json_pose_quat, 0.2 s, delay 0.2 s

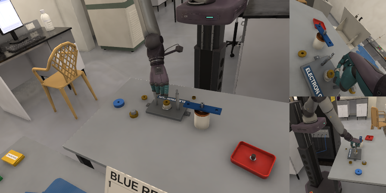R 501 43 82, 5 5 -100, 78 63 7, 2, tips 17 34 106, 19 56 108, 7 46 62, -10 43 56, -22 42 50. Base. Camera 1027 426 578, -58 -56 -60, -60 79 -15
{"arm": {"position": [0.501, 0.043, 0.082], "rotation": [0.013, 0.431, 0.902, 0.034], "gripper": 0.002, "thumb": [0.017, 0.034, 0.106], "index": [0.019, 0.056, 0.108], "middle": [0.007, 0.046, 0.062], "ring": [-0.010, 0.043, 0.056], "little": [-0.022, 0.042, 0.050]}, "base": [0.000, 0.000, 0.000]}

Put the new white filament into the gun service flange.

{"arm": {"position": [0.500, 0.043, 0.063], "rotation": [0.016, 0.431, 0.902, 0.032], "gripper": 0.000, "thumb": [0.018, 0.039, 0.103], "index": [0.020, 0.049, 0.105], "middle": [0.007, 0.045, 0.063], "ring": [-0.010, 0.042, 0.056], "little": [-0.021, 0.042, 0.050]}}
